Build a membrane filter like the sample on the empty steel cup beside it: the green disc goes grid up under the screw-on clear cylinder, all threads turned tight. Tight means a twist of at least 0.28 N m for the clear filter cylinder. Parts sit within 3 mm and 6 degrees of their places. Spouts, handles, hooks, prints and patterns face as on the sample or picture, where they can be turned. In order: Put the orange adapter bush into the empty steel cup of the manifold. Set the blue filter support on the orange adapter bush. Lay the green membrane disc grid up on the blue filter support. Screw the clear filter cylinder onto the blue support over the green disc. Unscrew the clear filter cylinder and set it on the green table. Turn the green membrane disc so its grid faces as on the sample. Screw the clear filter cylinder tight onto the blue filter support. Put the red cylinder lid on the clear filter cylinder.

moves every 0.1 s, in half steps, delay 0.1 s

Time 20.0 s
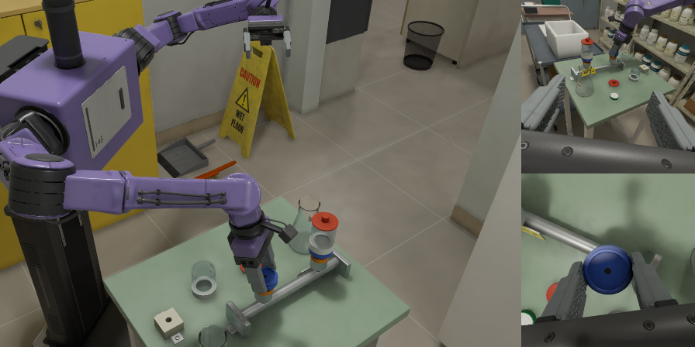C538 R511712434526596490467499405052e423634410 L513653573506524403400505495094e438673656

R501516497
R500502500
R500498500
R499498498503498503514
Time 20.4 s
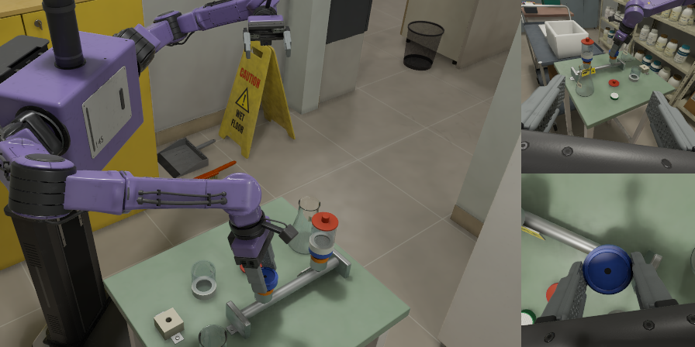C538 R512712434525596491467499405052e423634410 L513654573506524403400505495094e438673656

hold
R497498499500500500500
L500500500
hold
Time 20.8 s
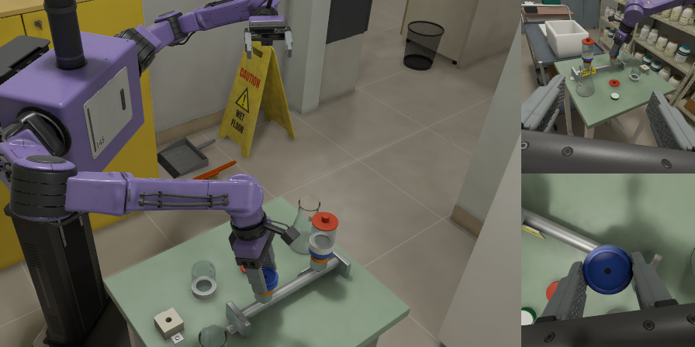C538 R512712434524597492468500405052e423634410 L513654573506524403400505495094e438673656

hold
R500496500
R498482501
R495462504
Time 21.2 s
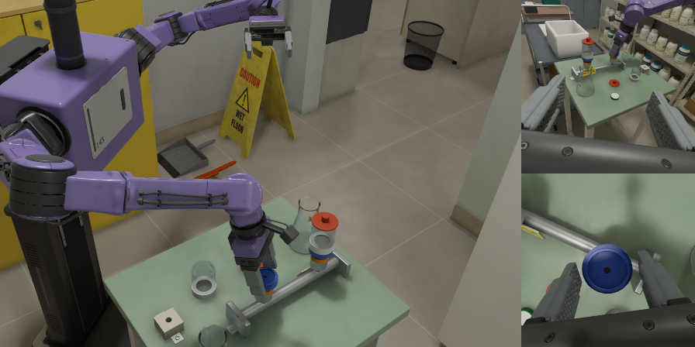C538 R511711433524597491468500405066e423634410 L513654573506524403400505495094e439673656

R489440518501496504500
R484432539503494508500
R482456572504492511500
R483494599505492513500
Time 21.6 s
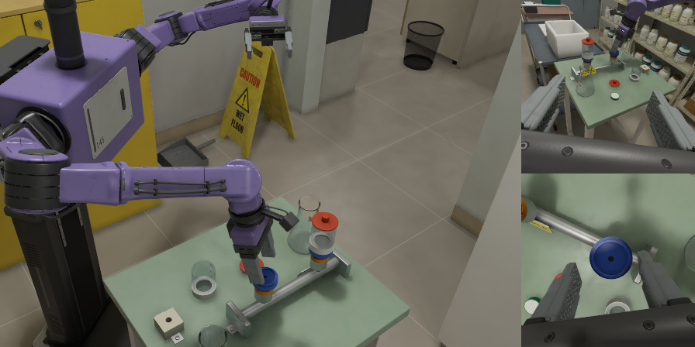C538 R509702437522597493470500405066e422629412 L513654573506524403400505495094e439673656

R485530611505490515500
R486550615505490515487
R486556613505490513500
R486560613505490513500
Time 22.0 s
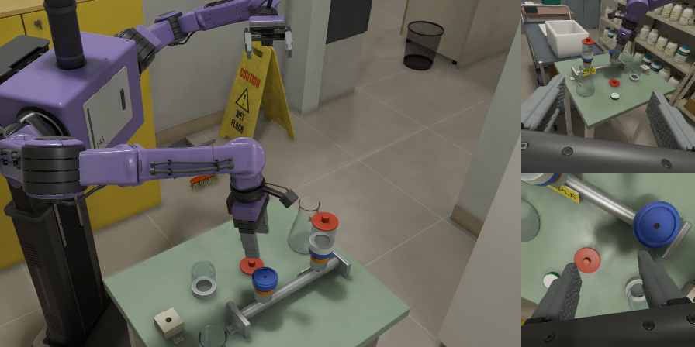C538 R507706456514599496475500403052e431629418 L514654573506524403400505495094e439673656

R486558613503490514500
R486558613503490514500
R485554606505490513500
R488550595504490511500
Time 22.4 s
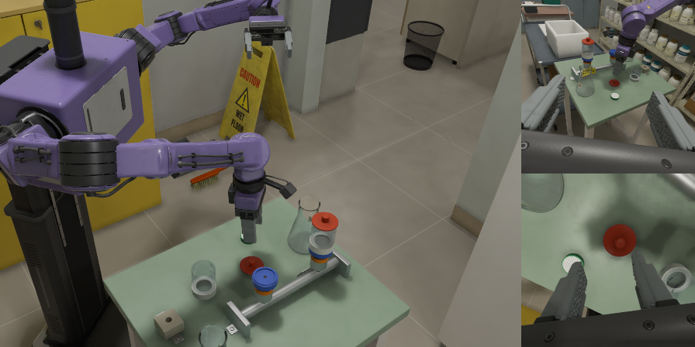C538 R504718478505600498482499402053e441633428 L513654573506524403400505495094e438673656

R490540575503492509500
R493530555503494508500
R495516534
hold
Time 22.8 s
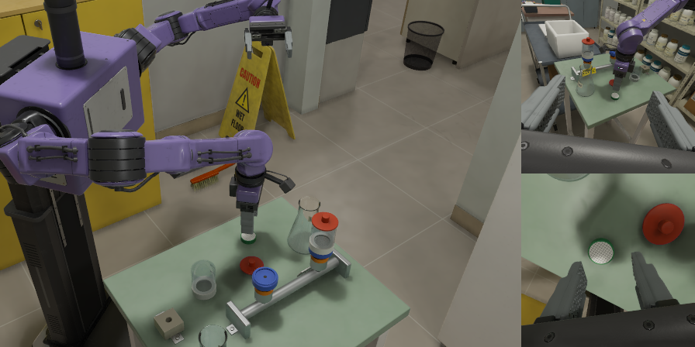C538 R503723488500600500485500401053e447637434 L513654573506524403400505495094e439673656

hold
R499500498
hold
hold
